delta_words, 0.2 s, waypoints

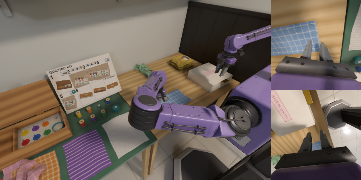R 551 524 740, 0 100 0, 36 0 -93, 30. L 118 640 575, 4 100 3, -98 4 -21, 28. Base. Camera 717, -1 67 74, 100 2 0

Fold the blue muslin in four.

R right 0 tipaway 0 L left 2 down 8 away 2 ccw 10 tipright 1 B500500500
